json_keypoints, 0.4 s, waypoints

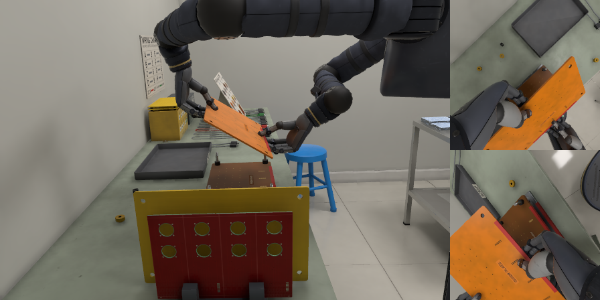R 420 109 185, 82 57 -1, 15 -23 -96, 0, tips 18 41 123, 23 56 125, 6 52 126, -12 51 121, -27 52 109. L 533 184 270, -67 -41 -62, -63 -12 76, 0, tips 16 -41 123, 22 -54 125, 7 -52 125, -12 -49 121, -28 -50 109. Base. Camera -10 994 448, 51 -81 -29, -85 -52 -5
{"right": {"points": [321.3, 40.3, 186.0, 418.2, 111.3, 194.4, 421.2, 106.6, 175.2], "thumb": [18.5, 40.6, 123.1], "index": [22.8, 55.9, 124.7], "middle": [5.6, 52.0, 125.5], "ring": [-12.1, 51.2, 121.4], "little": [-27.5, 51.9, 109.1]}, "left": {"points": [612.9, 233.6, 344.3, 526.4, 182.6, 277.8, 539.1, 185.0, 262.5], "thumb": [16.3, -40.9, 123.4], "index": [21.9, -54.4, 125.3], "middle": [7.0, -52.0, 124.9], "ring": [-12.5, -48.6, 121.2], "little": [-27.7, -49.7, 109.3]}, "base": [0.0, 0.0, 0.000]}

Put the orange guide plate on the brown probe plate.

{"right": {"points": [311.0, 42.9, 193.4, 408.9, 110.8, 175.3, 408.2, 103.7, 156.6], "thumb": [19.8, 78.4, 100.2], "index": [19.2, 34.9, 114.2], "middle": [4.5, 38.9, 117.5], "ring": [-11.3, 44.1, 118.2], "little": [-27.4, 51.8, 109.1]}, "left": {"points": [620.0, 241.8, 290.9, 531.1, 186.2, 231.6, 543.2, 187.9, 215.4], "thumb": [14.2, -78.1, 101.3], "index": [18.8, -29.6, 111.5], "middle": [5.0, -39.1, 117.9], "ring": [-11.6, -43.0, 118.4], "little": [-27.6, -49.6, 109.3]}}
